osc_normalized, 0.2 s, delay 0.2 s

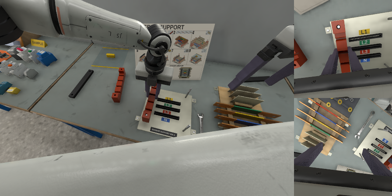R 310 -390 210, 0 0 -100, 0 100 0, 128. L 403 -72 65, 0 0 -100, -38 -92 0, 30. Base. Camera 139 -10 473, 52 -7 -85, -14 -99 0

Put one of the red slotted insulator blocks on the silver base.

[0.000, 0.000, 0.000, 0.000, 0.000, 0.000, -1.00, 0.003, -0.001, -0.074, 0.000, 0.000, 0.000, 0.68, 0.000, 0.000, 0.000]
